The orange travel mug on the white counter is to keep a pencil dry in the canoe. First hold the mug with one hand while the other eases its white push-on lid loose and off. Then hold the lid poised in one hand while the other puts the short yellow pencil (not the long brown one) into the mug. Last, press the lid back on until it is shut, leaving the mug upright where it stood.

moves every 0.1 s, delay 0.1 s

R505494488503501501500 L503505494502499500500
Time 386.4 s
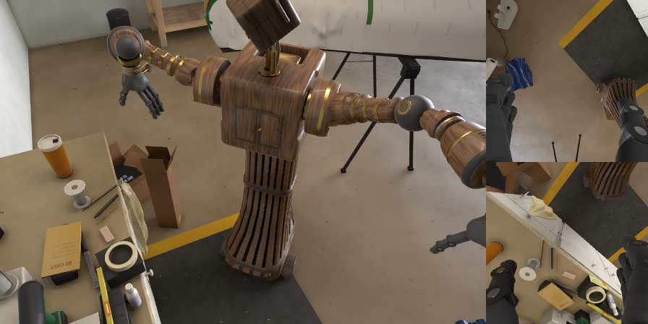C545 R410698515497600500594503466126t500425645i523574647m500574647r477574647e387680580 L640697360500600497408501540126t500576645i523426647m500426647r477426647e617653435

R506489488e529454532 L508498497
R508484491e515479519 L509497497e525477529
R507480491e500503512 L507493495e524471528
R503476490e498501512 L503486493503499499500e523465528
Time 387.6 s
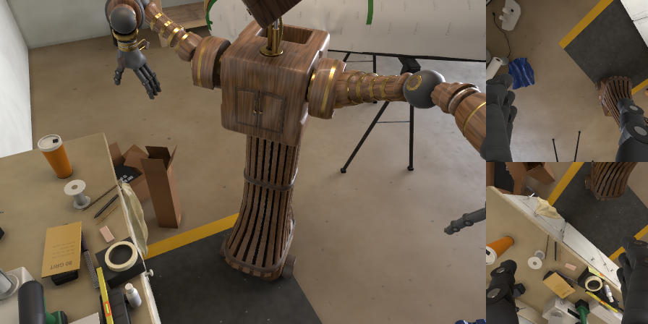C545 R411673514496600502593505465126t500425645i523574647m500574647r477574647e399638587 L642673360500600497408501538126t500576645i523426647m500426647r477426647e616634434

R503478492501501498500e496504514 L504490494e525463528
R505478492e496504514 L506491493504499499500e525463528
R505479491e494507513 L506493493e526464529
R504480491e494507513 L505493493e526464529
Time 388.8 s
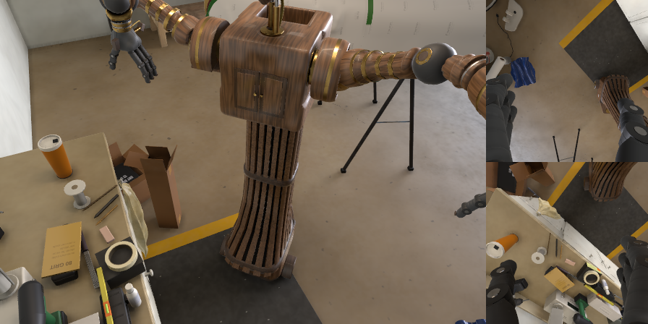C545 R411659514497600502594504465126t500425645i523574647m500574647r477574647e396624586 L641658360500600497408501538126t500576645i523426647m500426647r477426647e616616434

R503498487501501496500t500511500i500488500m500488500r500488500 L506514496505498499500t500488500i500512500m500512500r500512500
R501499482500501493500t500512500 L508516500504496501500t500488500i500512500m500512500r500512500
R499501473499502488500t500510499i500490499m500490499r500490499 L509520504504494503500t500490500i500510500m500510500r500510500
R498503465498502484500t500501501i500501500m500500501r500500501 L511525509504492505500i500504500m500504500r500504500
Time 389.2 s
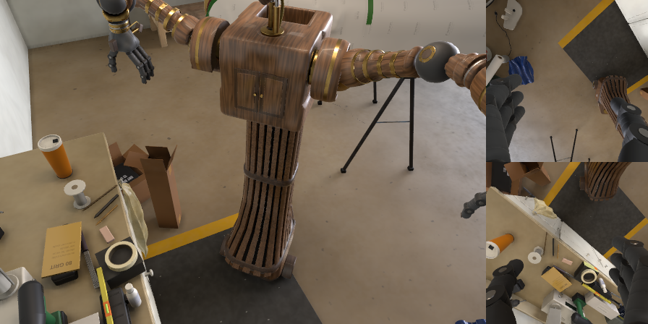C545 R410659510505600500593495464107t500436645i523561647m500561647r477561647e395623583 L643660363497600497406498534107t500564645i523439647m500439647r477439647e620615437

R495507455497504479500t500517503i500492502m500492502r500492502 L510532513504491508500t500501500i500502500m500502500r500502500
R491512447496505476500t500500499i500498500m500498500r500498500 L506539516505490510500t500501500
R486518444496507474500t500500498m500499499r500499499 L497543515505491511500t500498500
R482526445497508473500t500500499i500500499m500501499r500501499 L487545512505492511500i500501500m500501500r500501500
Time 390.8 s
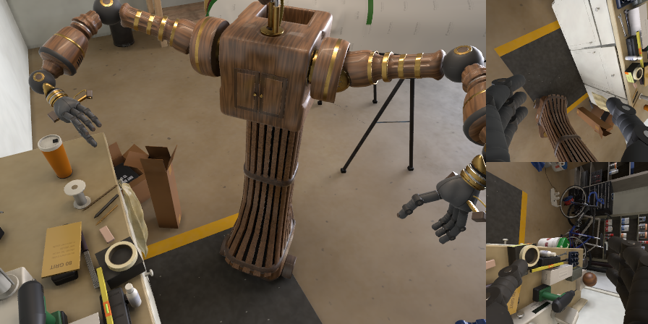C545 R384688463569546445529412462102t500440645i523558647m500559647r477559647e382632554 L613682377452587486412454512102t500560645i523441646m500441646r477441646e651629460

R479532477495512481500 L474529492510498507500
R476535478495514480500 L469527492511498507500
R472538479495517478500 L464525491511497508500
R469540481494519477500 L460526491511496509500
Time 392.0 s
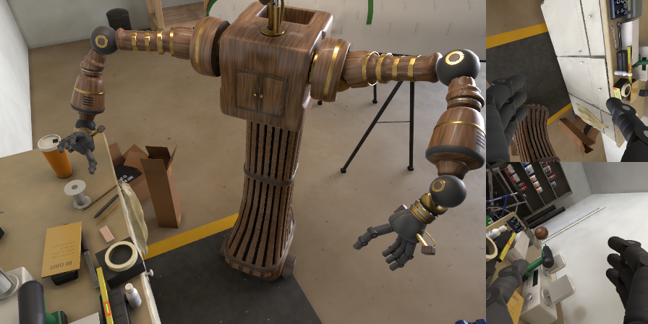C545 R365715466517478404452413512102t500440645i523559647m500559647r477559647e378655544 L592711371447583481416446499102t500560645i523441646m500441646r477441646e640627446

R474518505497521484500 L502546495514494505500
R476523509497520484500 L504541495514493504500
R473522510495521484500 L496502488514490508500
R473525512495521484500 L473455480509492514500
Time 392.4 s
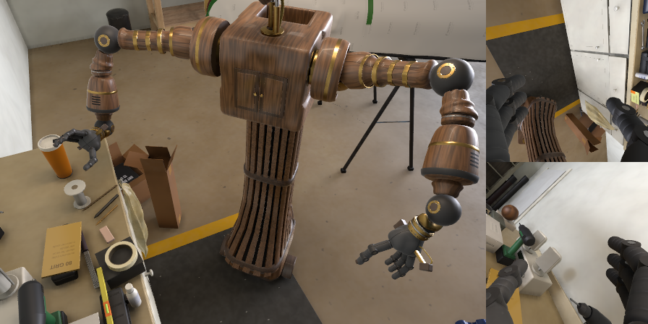C545 R357716474484471406441426533102t500440645i523559647m500559647r477559647e378658550 L597724373453588489413452491102t500560645i523441646m500441646r477441646e634629440

R475530516496521483500e509520561 L459440482503497514500
R476535522496521483500e509521561 L460455491501501511500
R477530522494521484500e509519554 L465507496500502506500
R479525516493521484500e508514544 L469551498500502502500
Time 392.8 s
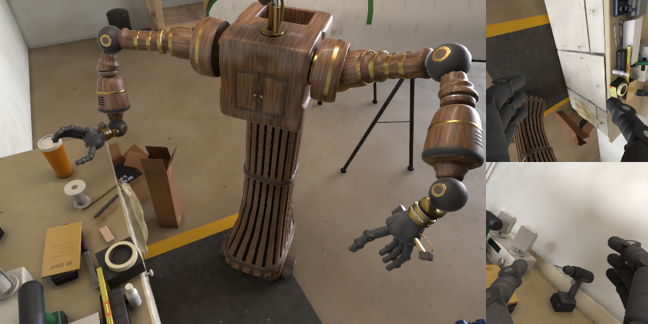C545 R346721488445474421440447560102t500440645i523559647m500559647r477559647e378661557 L583704369448584487415447498102t500560645i523441646m500441646r477441646e626618439

R482525513493522484500e507513539 L473567505505504500500
R485526512493522485500e506512535 L474562519511508500500
R487527514492522485500e506511532 L467528519507510503500
R488528517491523484500e505510530 L458494512500511506500
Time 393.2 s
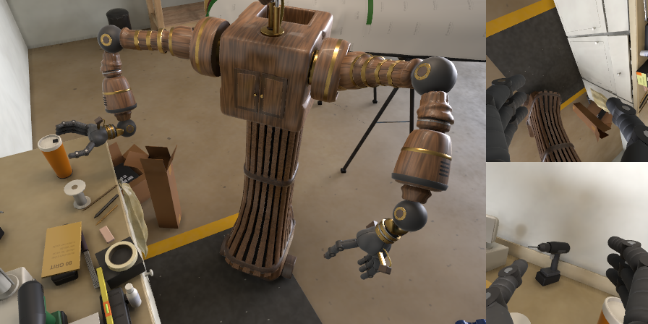C545 R340725499418483446453468582102t500440645i523559647m500559647r477559647e378660556 L574728378453588501412454514102t500560645i523441646m500441646r477441646e614622430

R491529519491523484500e504508527 L451480512495511506500
R494529517492523484500e503506524 L451481515494511505500
R497533514492517486500e504510535 L459476501496505504500
R499537511493510489500 L468494514505507503500
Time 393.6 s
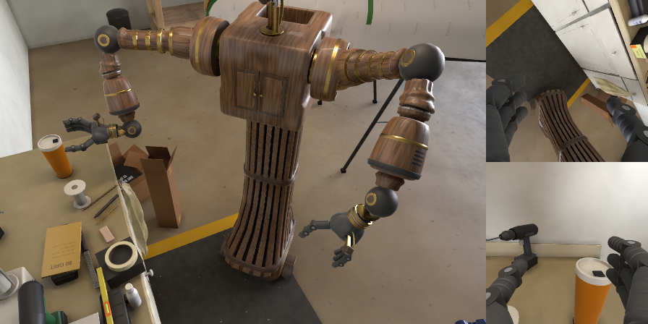C545 R337732513403498476476490596102t500440645i523559647m500559647r477559647e378657549 L555719386451587502420454538102t500560645i523441646m500441646r477441646e604612431

R498539506495510486500 L492520507515503502500
R459521509497512495500e520542603 L494506515523496506500
R427504513498515506500e530561614 L484487516518491509500
R445500501496510512500 L470461506497491511500
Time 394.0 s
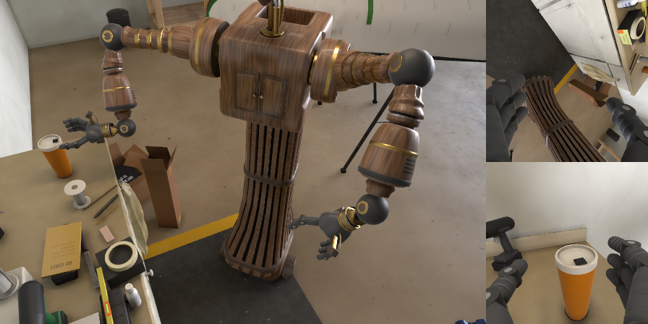C545 R322731520401503490490496599102t500439645i523559647m500559647r477559647e384671578 L548719393443580521424439525102t500560645i523441646m500441646r477441646e599614427

R476506488494507512500 L477485503507486508500
R492498478498505513500 L484499498517481508500
R501488467500506513500 L479477486500486511500
R509489466499508510500 L483483476493485508500
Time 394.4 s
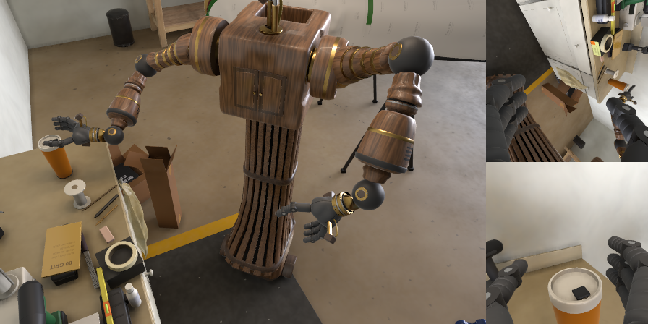C545 R318730516401489496496501600102t500439645i523559647m500559647r477559647e399702585 L540710397430571513429429506102t500560645i523441646m500441646r477441646e601613430

R518532496504510497500 L488496481501483506500
R527572522502510486500 L495512472520478508500
R526567527497508487500 L494500471522484515500
L487482485517491520500
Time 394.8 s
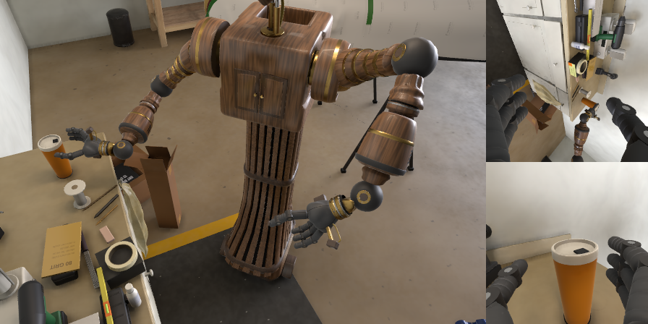C545 R329747517401498510510499600102t500439645i523559647m500559647r477559647e413723579 L533707387420560500441422481102t500560645i523441646m500441646r477441646e601611431

R500506498 L489477482513486516500
R498502495 L487469489501485508500
R498503496 L493481489499481500500
L504506467516477507500
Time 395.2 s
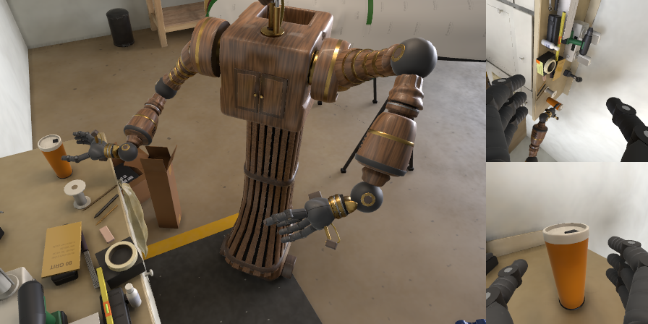C545 R331749516401500510510500599102t500439645i523559647m500559647r477559647e417726579 L526693382411544486463414463102t500560645i523441646m500441646r477441646e601608433

L505501464515488514500
hold
R498502497 L504502489501499500500
R498502502 L504504495500499500500
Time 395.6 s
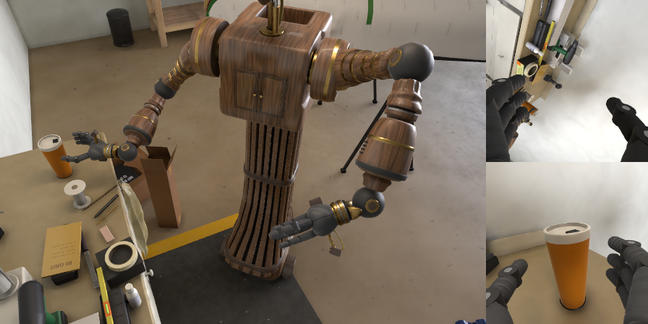C545 R331750516401500510510500599102t500439645i523559647m500559647r477559647e417726579 L527693374408536482478417449102t500560645i523441646m500441646r477441646e599613429

L503501498499499500500
R496503503 L502501496
R496504500 L495482500497494499500
L502504491501499499500
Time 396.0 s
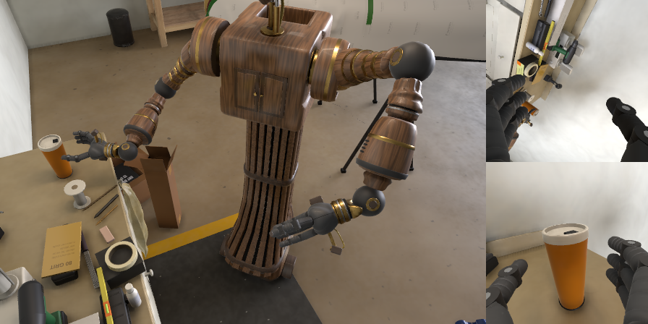C545 R331749517401500511511501599102t500439645i523559647m500559647r477559647e416726580 L527691375408535481479416450102t500560645i523441646m500441646r477441646e599613429

R497503500 L506516489503503500500
L500491495497495500500
L504503491501499500500
L507519496505502497500
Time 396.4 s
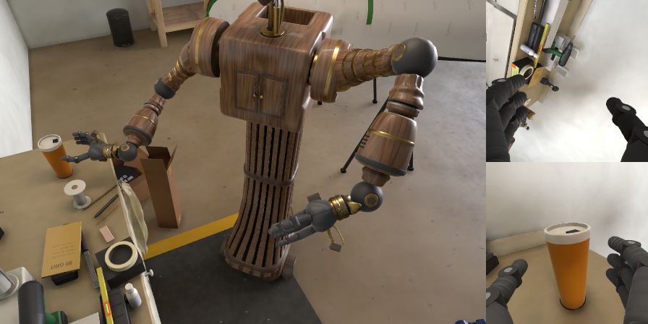C545 R331750516401500510510500599102t500439645i523559647m500559647r477559647e417726580 L525688375408533478481414452102t500560645i523441646m500441646r477441646e600610431

L505513493502500498500
R497503499 L502503492501499499500
L503506493
L503507500504500498500
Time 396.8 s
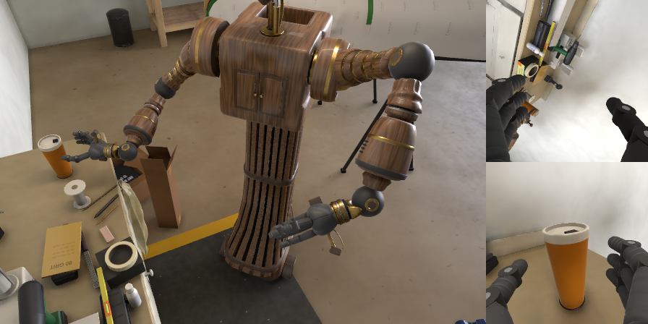C545 R331750517401500510510500599102t500439645i523559647m500559647r477559647e417726580 L527693375408536482478417449102t500560645i523441646m500441646r477441646e599613429

L497509513509500501500
L490508522513500507500
L489493513522495512500
L493483491527488512500
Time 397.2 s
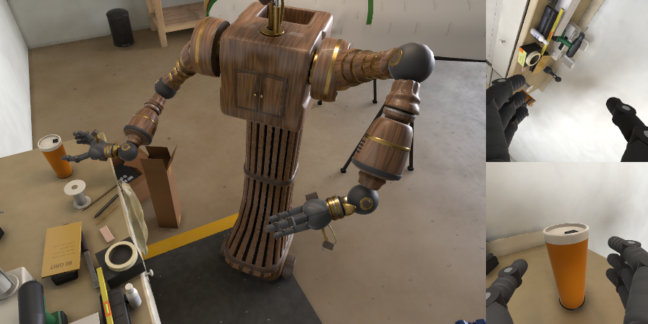C545 R331750517401500511511501599102t500439645i523559647m500559647r477559647e417726580 L523694384406531488483424437102t500560645i523441646m500441646r477441646e599613429

L498485471525483507500
L503495456519481500500
L507504445511481494500
L507518456491491487500
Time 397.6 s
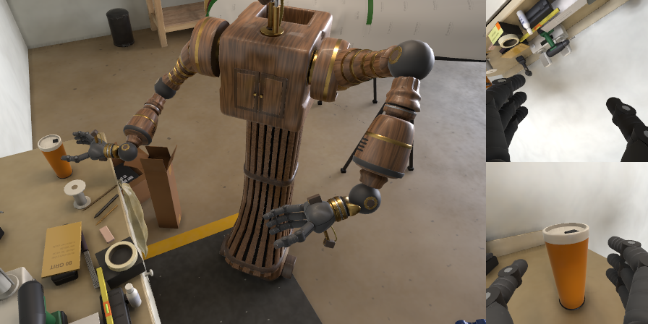C545 R331750517401500510510500599102t500439645i523559647m500559647r477559647e417726580 L526688370408528472510449415102t500560645i523441646m500441646r477441646e599612429

L508564491482505480500
L513581512478511480500
L523571515475512486500
L537559511484504496500
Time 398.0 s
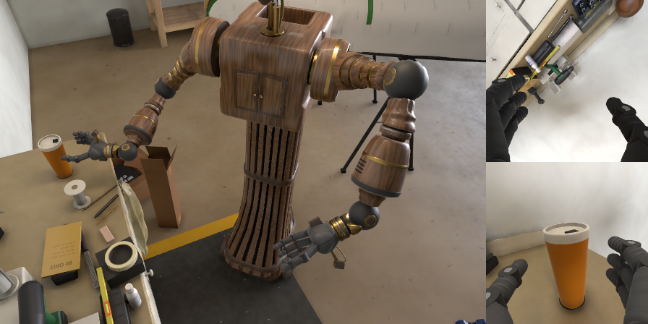C545 R331750517401500510510500599102t500439645i523559647m500559647r477559647e417726580 L532712368413539468493427432102t500560645i523441646m500441646r477441646e597622423

R498502501 L545556511496495503500
L547550510501490506500
L546541508501487508500
L537519505498485509500
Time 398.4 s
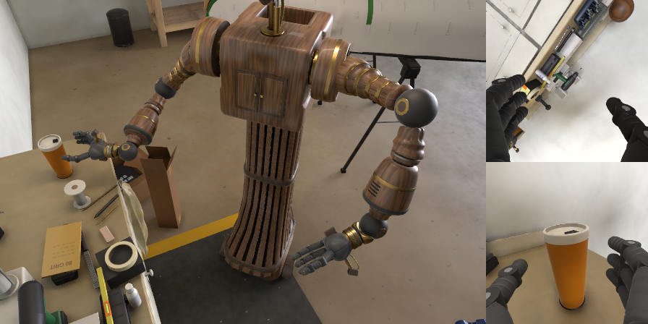C545 R331749517401500511511500599102t500439645i523559647m500559647r477559647e417726580 L549733375414530460501422438102t500560645i523441646m500441646r477441646e607639420

L535518502499483502500
R496504500 L538530501503482494500
R498503499 L544539500503482490500
R500501501500501501500 L546529497500484492500
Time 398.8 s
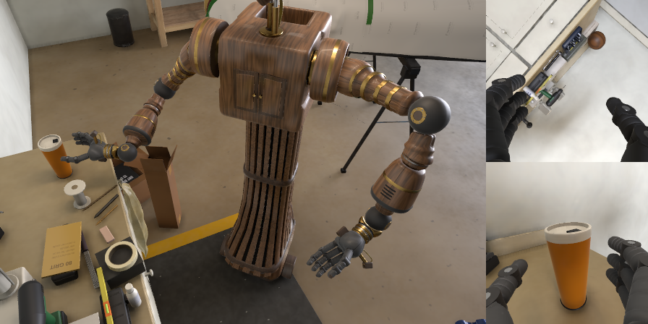C545 R331750516400500509509500600102t500439645i523559647m500559647r477559647e417726579 L569741377429528435520420443102t500560645i523441646m500441646r477441646e625648427

R498502503 L549536505501486496500
R495504503 L548541513501487497500
R494505504 L548547519501487496500
R495504507 L574525496489485495500
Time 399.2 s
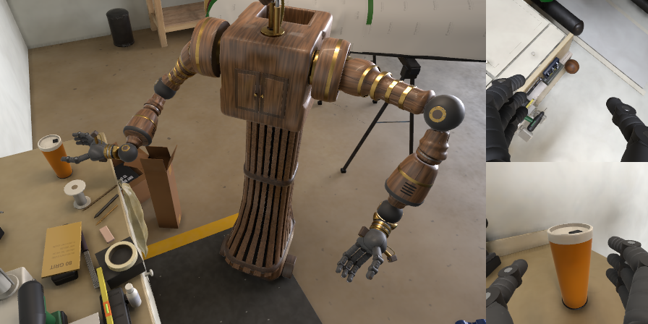C545 R331750518401500511511500599102t500439645i523559647m500559647r477559647e416725580 L591742375447520418535417457102t500560645i523441646m500441646r477441646e639653437

R497502503 L583517492486485495500
R499502495 L557518506491489501500
R499503492 L528510510493494511500
R497504494 L514497503490497519500e546537583
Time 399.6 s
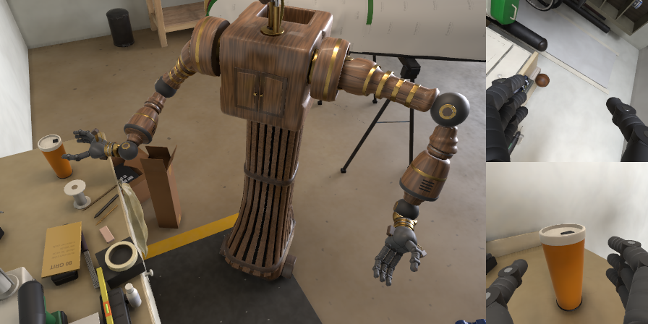C545 R331749518401500510510500599102t500439645i523559647m500559647r477559647e417725581 L616738376461504408541411479102t500560645i523441646m500441646r477441646e649659447

L510511515494499522500e533542578
R496504502 L508537535500501522500e519540567
R497503503 L507543543502501522500e509530555
R497503502 L504544545504502521500
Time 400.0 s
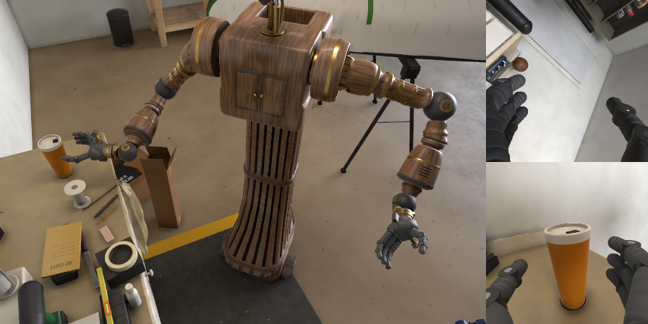C545 R331750517401500510510500599102t500439645i523559647m500559647r477559647e417726579 L623738392466484407571432485102t500560645i523441646m500441646r477441646e663685489

L489534535506509516500
L474517521504518510500
L466507515499521500500
L467507517495519492500
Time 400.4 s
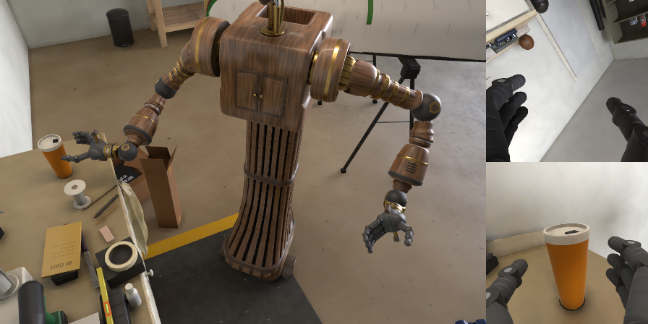C545 R331750517401500510510500599102t500439645i523559647m500559647r477559647e417726579 L616744404453483413578445469102t500560645i523441646m500441646r477441646e662691498

L469508520493518489500
L471510522493518489500
L472511524493519490500
L472513524493519490500
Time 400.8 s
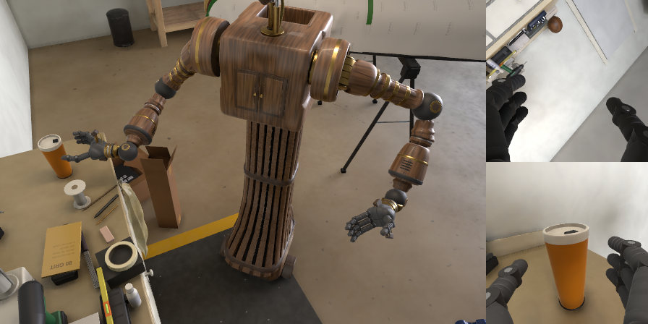C545 R331749518401500511511500599102t500439645i523559647m500559647r477559647e417726580 L602745414430484430559431457102t500560645i523441646m500441646r477441646e662690497

R497503498 L475516525493519490500
L479517529493519490500
R497503503 L480517529492519491500
R496503502 L479519528493520491500
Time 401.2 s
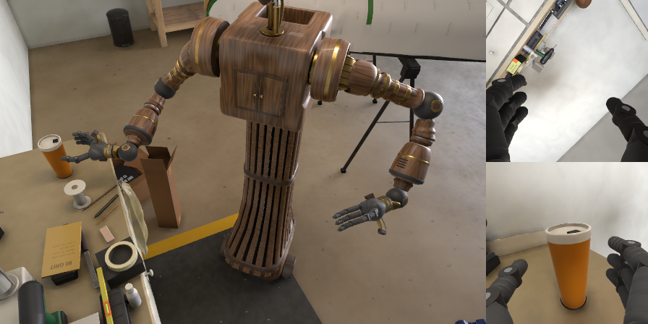C545 R331749517400500510510500600102t500439645i523559647m500559647r477559647e416726580 L593748428413490452536420453102t500560645i523441646m500441646r477441646e663689497

R496504501 L482522528493519490500
L486523529493519490500
L491521523495515492500
R497502501
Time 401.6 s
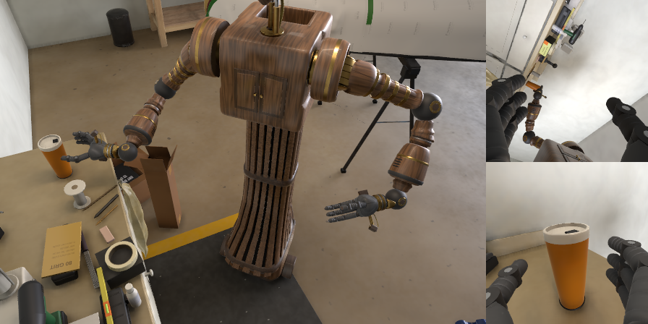C545 R331750517401500510510500599102t500439645i523559647m500559647r477559647e417726580 L586753441403499477512411455102t500560645i523441646m500441646r477441646e662690498

hold
R497503500 L500509498500501500500
R497504499
hold
